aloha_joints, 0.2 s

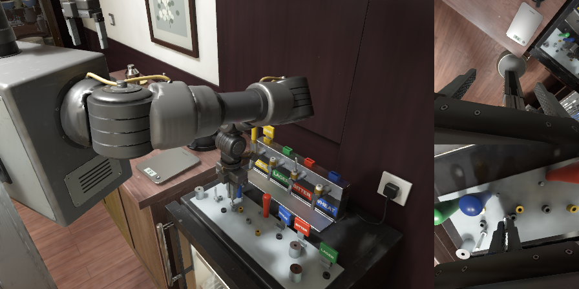R joints 80 29 -118 98 -59 -13 0, 472 -232 66, 0 0 -100, -39 -92 0, 6. L joints 170 15 -145 122 -32 54 -172, 384 187 560, 0 0 -100, 0 -100 0, 110. Torso joints 940. Base. Camera -229 -616 766, 72 45 -53, 50 -86 -4
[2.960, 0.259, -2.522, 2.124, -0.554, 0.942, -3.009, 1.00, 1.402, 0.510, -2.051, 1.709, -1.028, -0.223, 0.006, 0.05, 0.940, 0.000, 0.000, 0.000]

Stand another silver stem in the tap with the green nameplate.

[2.961, 0.259, -2.522, 2.125, -0.554, 0.942, -3.008, 1.00, 1.434, 0.522, -2.040, 1.735, -1.055, -0.205, 0.020, 0.00, 0.940, 0.000, 0.000, 0.000]
